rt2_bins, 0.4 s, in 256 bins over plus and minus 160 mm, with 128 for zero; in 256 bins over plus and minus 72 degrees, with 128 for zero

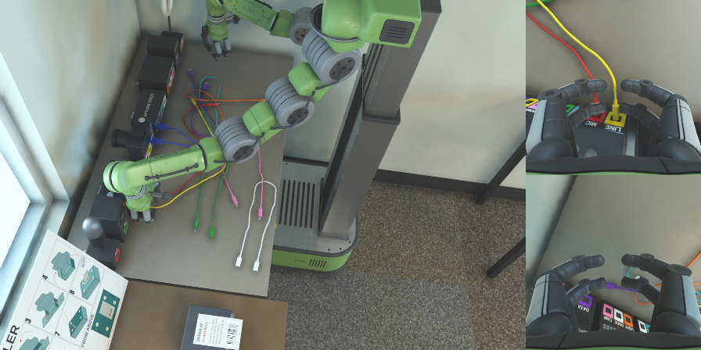R 437 -230 75, 0 0 -100, -63 78 0, 21, tips 18 -18 131, 18 18 131, -18 18 131, -18 -18 131. L 525 418 39, -10 -26 -96, 2 97 -26, 16, tips 19 16 131, 18 -16 130, -18 -17 130, -18 17 131. Base. Camera 205 1142 1337, 0 -57 -82, -99 -11 8

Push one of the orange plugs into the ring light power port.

0 97 147 128 128 128 190 213 128 128 128 128 128 128 128 128 128 128 128 128 86 136 153 136 125 129 219 128 128 128 128 128 128 128 129 128 128 128 128 128 128 128
